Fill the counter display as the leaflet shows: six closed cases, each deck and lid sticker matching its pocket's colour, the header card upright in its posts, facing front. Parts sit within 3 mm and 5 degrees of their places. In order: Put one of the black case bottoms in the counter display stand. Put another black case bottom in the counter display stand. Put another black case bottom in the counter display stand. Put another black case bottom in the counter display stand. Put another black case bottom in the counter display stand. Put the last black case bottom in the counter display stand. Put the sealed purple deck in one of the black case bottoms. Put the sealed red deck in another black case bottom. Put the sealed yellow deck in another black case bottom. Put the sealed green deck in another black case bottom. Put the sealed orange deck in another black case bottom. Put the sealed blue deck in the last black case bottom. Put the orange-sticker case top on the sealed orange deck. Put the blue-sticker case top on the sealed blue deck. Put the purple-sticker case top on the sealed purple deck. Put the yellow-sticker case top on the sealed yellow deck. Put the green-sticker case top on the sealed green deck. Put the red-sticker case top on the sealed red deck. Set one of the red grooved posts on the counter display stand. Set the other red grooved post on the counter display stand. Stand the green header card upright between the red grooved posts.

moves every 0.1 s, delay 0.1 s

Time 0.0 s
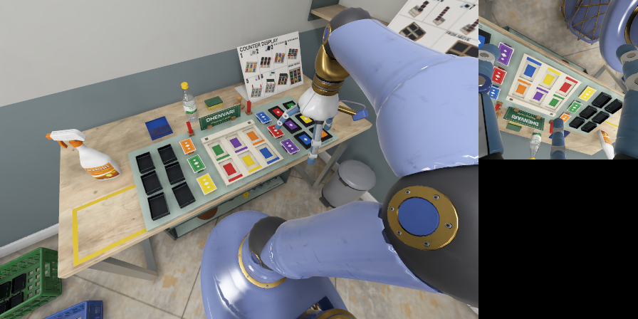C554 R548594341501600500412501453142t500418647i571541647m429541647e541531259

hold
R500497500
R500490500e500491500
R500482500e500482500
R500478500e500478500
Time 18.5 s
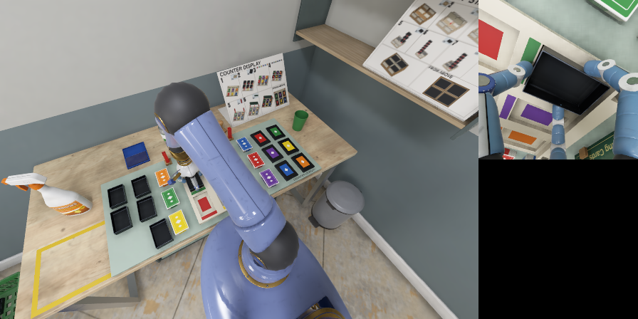C553 R451682357503600498453503588072t500457646i538522646m461522646e476553318

Rt500498500m499501500
Rt500498500i502500500m499501500
Rt500497500i503501500m498501500
Rt500494500i506503500m495503500
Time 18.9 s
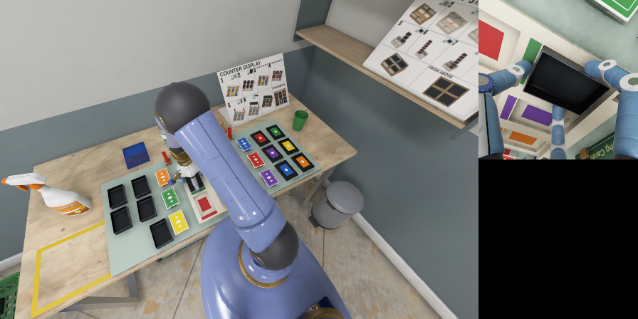C554 R451682356503600498454503589075t500455647i539523646m460523647e476553318

Ri507503501m496503500
Ri508504501
Rm499501500
Ri507503500
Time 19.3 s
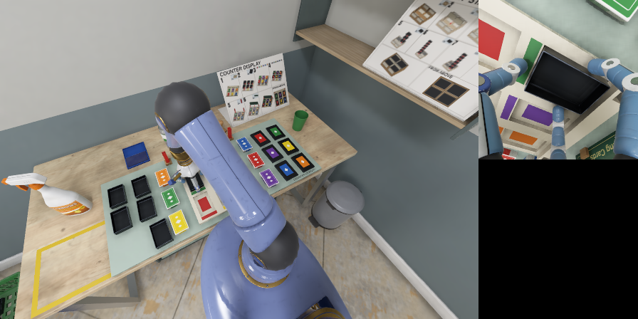C553 R451682356503600498454503588085t500450647i543525646m456526647e476553318

Ri506503500
hold
hold
R499492500i503502501
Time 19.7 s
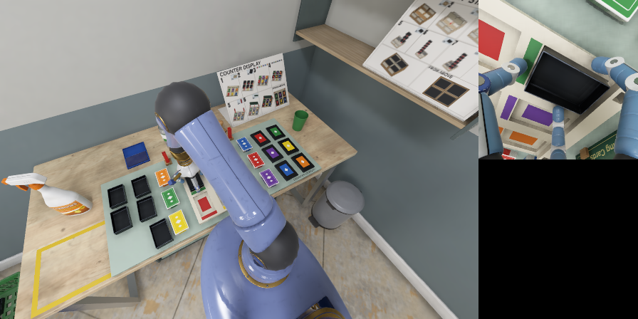C553 R451682356503600498454503588087t500449647i546526646m456526647e476553318

R498485500t500501500i499500501m501499500
R492487500t500503500i495497500m504498500
R483493499t500505500i492495500m506496500
R471497497500499500500t500501500i498499500m501500500
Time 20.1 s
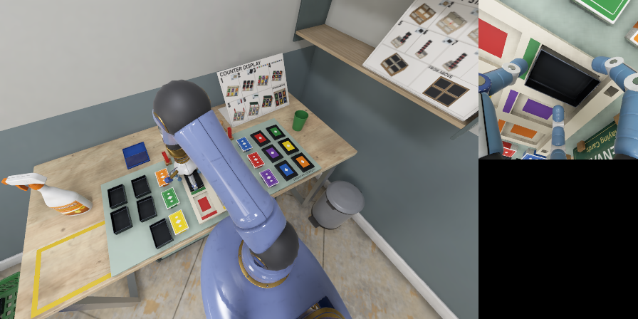C554 R445677356503600498454503589079t500453647i543524647m460523647e476552315

R461499496501499501500t500498500i499500500m498501500
R454500495
R450500495
R449500495501499501500
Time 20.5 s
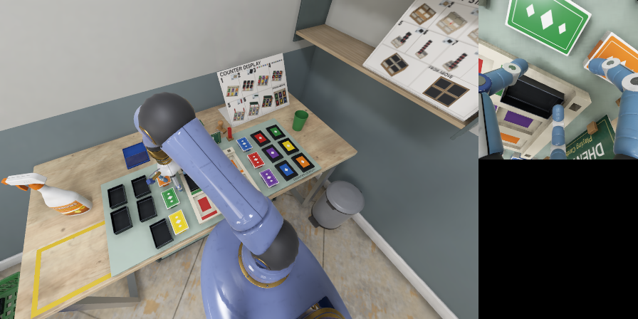C554 R427676354503600499453502588083t500450647i543525647m457525647e467558313

R450501495501499502500
R451500495
R451500495
R454501495501499502500
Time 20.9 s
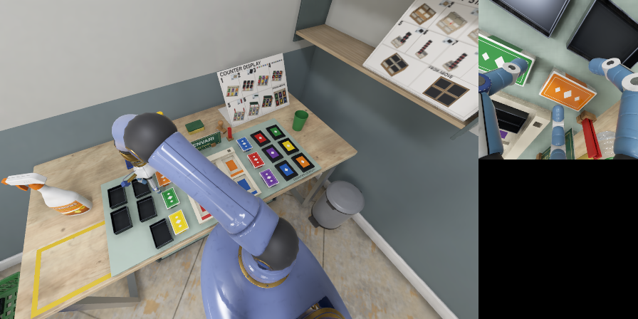C554 R403677352502600500452501588083t500450647i543525647m457525647e457568311

R462501496
R473502497
R484503499
R493502500
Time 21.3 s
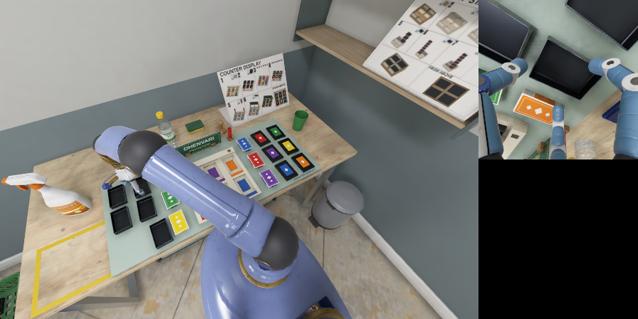C554 R392677350501600501451500587083t500450647i543525647m457525647e452577310

hold
hold
hold
R500507500
R500514499500499500500
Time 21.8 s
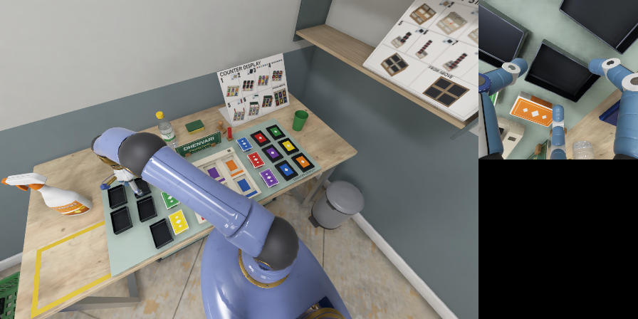C553 R392679350500600501451499587083t500450647i543525647m457525647e451578311

R500514499
R501511500
R501506500
hold
